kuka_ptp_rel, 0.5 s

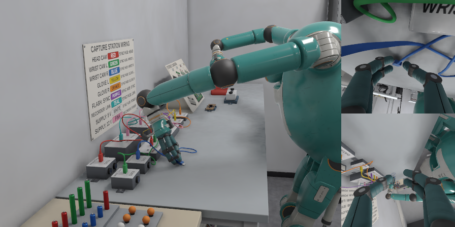R joints 67 91 -65 92 -33 77 16, 415 -308 1004, -12 74 -67, -97 7 25, 23, tips 0 -21 145, 12 19 147, -12 19 147. L joints 82 43 -86 43 -83 100 -74, 495 345 822, -49 16 -86, -4 -99 -16, 19, tips 0 18 145, 12 -18 146, -12 -18 146. Torso joints 475. Base. Camera 229 1506 1275, 23 -94 -24, -97 -23 -3

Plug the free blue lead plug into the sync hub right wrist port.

R: PTP_REL {A1 0.02, A2 0.00, A3 0.00, A4 0.05, A5 -0.02, A6 -0.04, A7 0.06}
R: GRIP(22.6)
L: PTP_REL {A1 0.59, A2 -8.69, A3 -2.05, A4 -16.28, A5 -1.03, A6 4.93, A7 -7.74}
L: GRIP(22.0)
L: SET_thumb({thumb_x 0.0, thumb_y 5.9, thumb_z 2.5})
L: SET_index({index_x 0.0, index_y -4.5, index_z 1.5})
L: SET_middle({middle_x 0.0, middle_y -4.6, middle_z 1.7})
